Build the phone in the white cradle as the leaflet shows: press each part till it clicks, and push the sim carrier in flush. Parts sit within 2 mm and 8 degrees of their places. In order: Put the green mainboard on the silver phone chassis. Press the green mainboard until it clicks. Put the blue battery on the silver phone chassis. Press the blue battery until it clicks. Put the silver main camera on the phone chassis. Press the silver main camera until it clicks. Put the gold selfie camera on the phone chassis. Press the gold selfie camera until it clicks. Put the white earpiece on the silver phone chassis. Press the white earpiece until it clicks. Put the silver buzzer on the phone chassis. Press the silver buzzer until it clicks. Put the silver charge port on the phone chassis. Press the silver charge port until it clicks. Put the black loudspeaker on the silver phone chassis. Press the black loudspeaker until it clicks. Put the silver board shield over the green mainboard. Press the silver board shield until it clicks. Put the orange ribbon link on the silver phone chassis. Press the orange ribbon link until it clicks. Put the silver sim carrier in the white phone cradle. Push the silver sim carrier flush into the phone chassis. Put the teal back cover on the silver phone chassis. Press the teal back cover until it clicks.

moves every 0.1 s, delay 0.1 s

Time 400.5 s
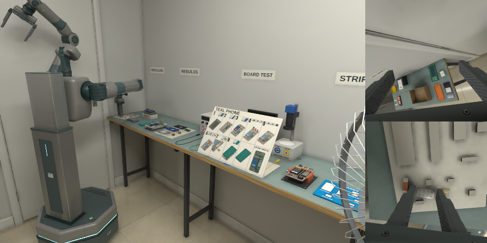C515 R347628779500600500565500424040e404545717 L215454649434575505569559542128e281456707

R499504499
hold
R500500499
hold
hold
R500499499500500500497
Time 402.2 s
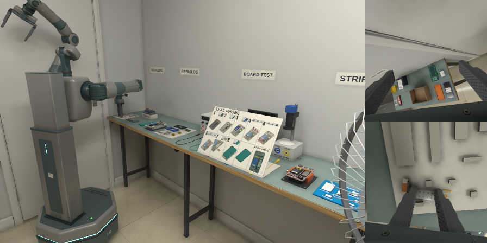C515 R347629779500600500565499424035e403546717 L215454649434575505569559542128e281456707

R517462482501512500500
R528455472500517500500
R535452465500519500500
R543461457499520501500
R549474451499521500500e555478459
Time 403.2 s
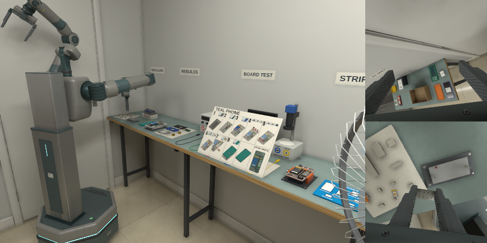C515 R376608751500600501525501403035e439531690 L215454648434575505569559542128e281456707

R555497444499521500500
R555498444499521500500e543499434
R555498444499521500500
R555499444499520500500
R555500445499520500500
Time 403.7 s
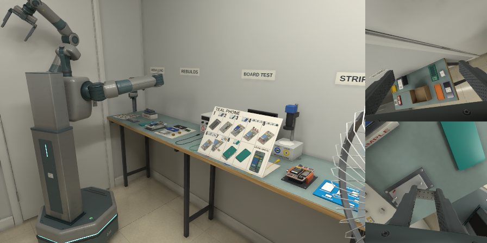C515 R398607730500600501498501400035e456531664 L215454648433574505569559542128e281456707

R555501445499520500500
R555502445500521499500
R555503445500521499500e519510422
R554504445500521499500
R554505445499520500500
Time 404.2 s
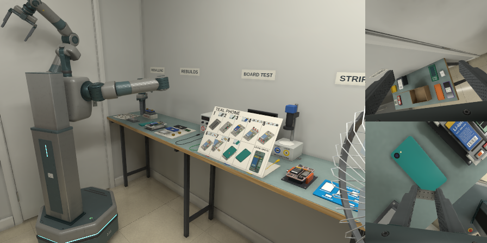C515 R420608709500600501471501404035e465535633 L215453648433574505569559542128e281456707

R554506445499520500500
R554511445499520500500
R552515447499520500500
R546518453499520499500
R538519462499521499500
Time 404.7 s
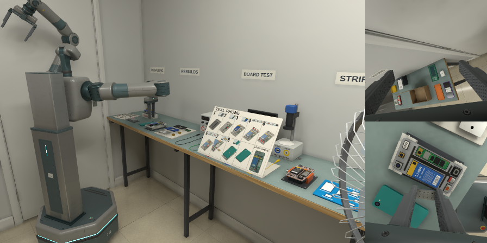C515 R441612688499600500446500416035e466543604 L215453648433574505569559542128e281456707

R524518475500521499500
R512515487500520499500
R504510494500514499500
R500505498
hold
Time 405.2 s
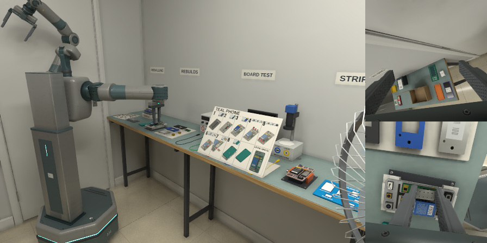C515 R449619680500600500427500432035e465546597 L215453648433575505569559542128e281456707

R499500500500501500500
hold
hold
R499502500
R498505499
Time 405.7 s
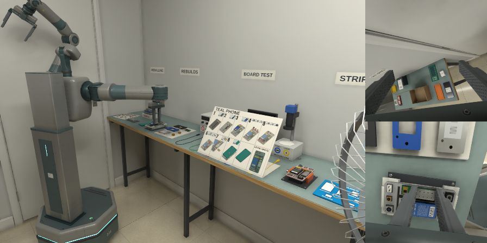C515 R449619680500600500426500433035e465546597 L215453648433574505569559542128e281456707

R498507499
R498506499
R499504499
hold
hold
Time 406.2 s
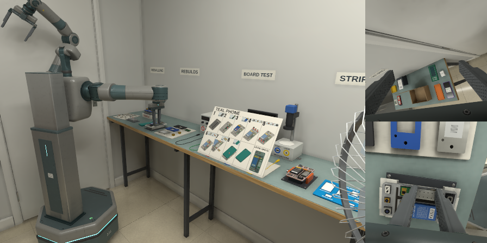C515 R449621680500600500426500433036e465546597 L215453648433575505569559542128e281456707

hold
hold
R499499500
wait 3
R499500500
hold
hold
R499501500500500500505
hold
